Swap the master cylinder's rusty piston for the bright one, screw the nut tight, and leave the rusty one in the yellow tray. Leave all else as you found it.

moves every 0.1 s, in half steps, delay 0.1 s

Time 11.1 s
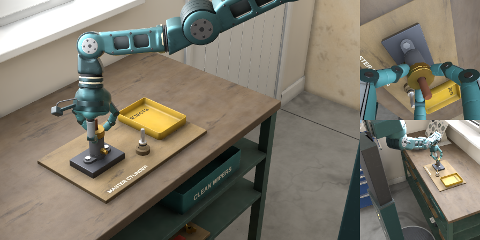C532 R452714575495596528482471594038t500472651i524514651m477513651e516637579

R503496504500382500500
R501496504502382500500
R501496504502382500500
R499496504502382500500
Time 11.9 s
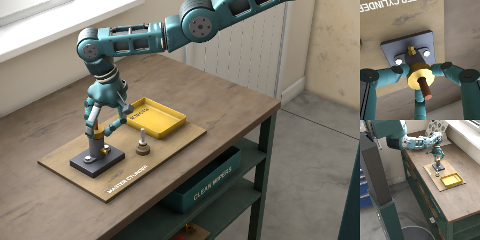C532 R452714576474596488411471464038t500472651i524514651m477513651e516636579

R496496501502382502500
R496496501502382502500
R496496499502380502500
R496496498502380502500
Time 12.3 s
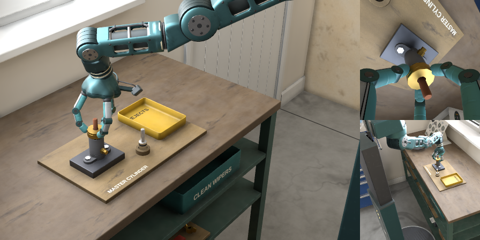C532 R452714576489596473462471412038t500472651i524514651m477514651e516637579

R496496498502380502500
R497496496500380502500
R499496496500382502500
R499498496500382502500
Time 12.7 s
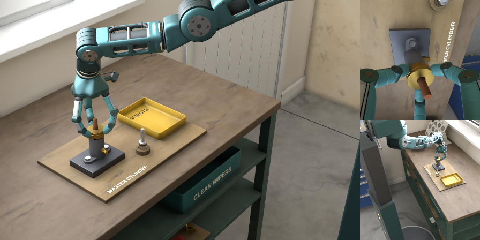C532 R452714576517596476553471421038t500472651i524514651m477514651e516637579

R499496496500384502500
R501496496500402502500
R501498496500428502500
R500498498498460502500
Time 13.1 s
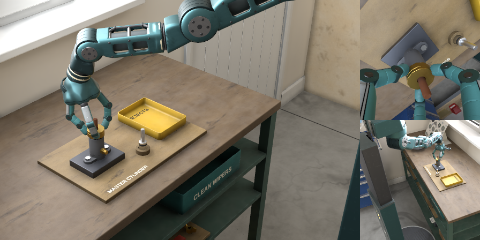C532 R452714576528596495594471480038t500472651i524514651m477513651e516637579

hold
hold
hold
Rt500512496i486491494m514491494
Rt500499500i499500500m501500500
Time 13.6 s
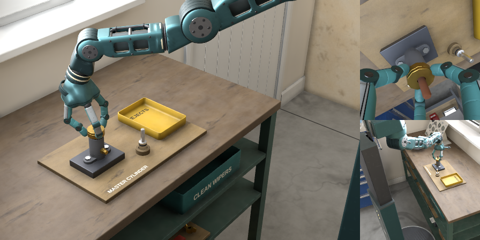C532 R452714576528596497595472491039t500472651i524514651m477514651e516637579

R502498500500502500500i501500500m499500500
Rt500499500i501501500m499501500
R500498500500502500500t500499500i501501500m499501500
R500498500500510500500t500498500i502501500m498501500
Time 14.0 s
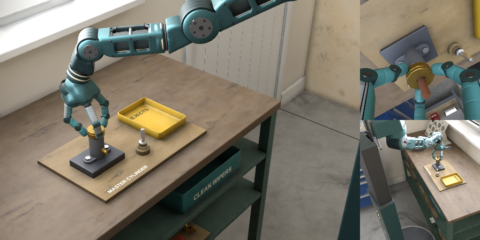C532 R452714576528596497595472490043t500469651i526515651m475515651e516638579

R502500502500548500500
R503500504500588500500i502501500
R501500504500610500500i502501500m498501500
R502500502500618500500
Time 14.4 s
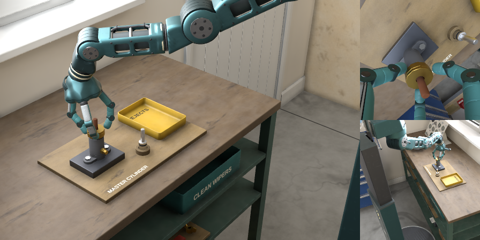C532 R452714576523596482575471441048t500467651i528516651m473516651e516638579

R504498502500618500500t500499500m498501500
R504500501500618500500i501501501m498501501
R504500501500618500500t500498501i502501501
R504498499500618500500m498501501
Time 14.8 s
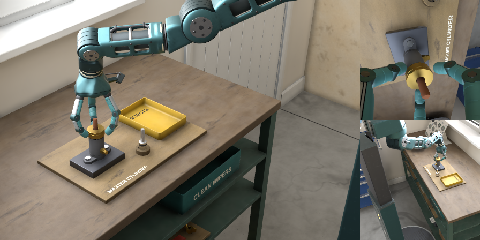C532 R452714576500596471501471404052t500466652i530517652m470517652e516637579

R504500499500618500500
R504500499500618500500t500499500
R502498496498618500500
R502498496498618500500
